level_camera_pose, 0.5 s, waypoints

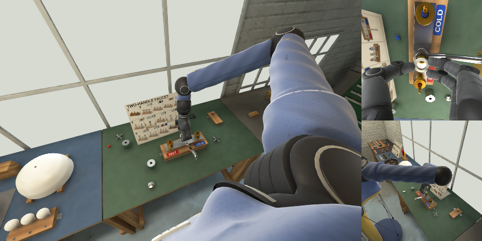R 12 712 563, -1 100 0, 38 0 -92, 24, tips 0 -26 159, 15 21 160, -15 21 160. Base. Camera 847, 0 71 70, 100 0 0
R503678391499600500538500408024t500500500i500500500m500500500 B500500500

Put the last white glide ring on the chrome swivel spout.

R505681392499600500537500407010t500503498i500497498m500497499 B500500501
